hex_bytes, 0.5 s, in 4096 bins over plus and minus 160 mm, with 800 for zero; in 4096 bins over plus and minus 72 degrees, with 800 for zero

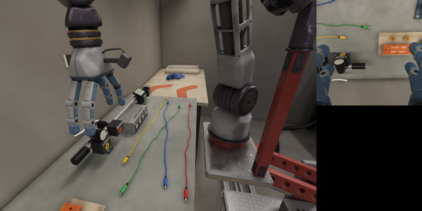R -142 167 329, 0 100 0, -22 0 -97, 126, tips 18 -71 147, 18 71 147, -18 71 147, -18 -71 147. Base. Camera 469, -1 42 91, 100 3 0

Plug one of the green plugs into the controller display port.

82177AA8B8008016444398008A28038007208058007208058008E0805800800800
